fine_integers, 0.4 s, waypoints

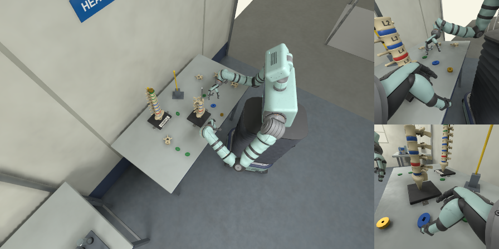R 438 -142 767, -23 66 -72, 94 33 0, 44, tips 12 1 104, 12 77 106, 6 37 62. L 387 116 795, -52 -25 -82, -42 91 -1, 41, tips 13 -3 104, 13 -76 106, 5 -36 62. Base. Camera 426 785 2056, 12 -45 -89, -98 -19 -4
43817,-14226,76686,-14222,-19998,-5796,4399,1237,52,10448,1248,7726,10551,552,3696,6237,38667,11611,79460,5421,-24843,1875,4075,1294,-277,10440,1253,-7590,10552,507,-3633,6215,0,0,0

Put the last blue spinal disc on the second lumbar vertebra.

42954,-13988,74286,-14087,-19952,-5801,4430,1242,125,10441,1254,7721,10540,554,3708,6154,38663,11591,79436,5513,-24849,1916,4021,1351,-347,10433,1247,-7584,10554,509,-3635,6227,-28,13,-1
